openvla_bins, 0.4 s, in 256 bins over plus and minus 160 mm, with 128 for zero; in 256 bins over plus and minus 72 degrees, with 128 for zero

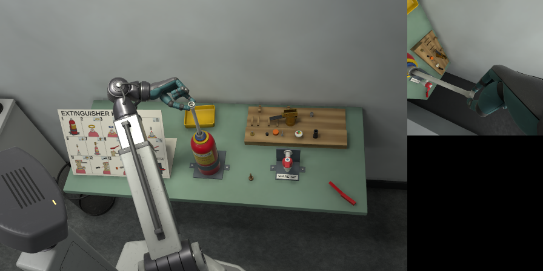R -47 -104 1440, 82 58 0, 53 -76 39, 0, tips 15 33 122, 16 63 122, 7 33 70, -8 29 65, -17 31 57. Base. Camera 1557, -15 -54 -83

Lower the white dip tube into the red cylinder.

138 164 185 128 128 128 0 128 128 128 128 128 128 128 128 128 128 128 128 128 128 128 128 128 128
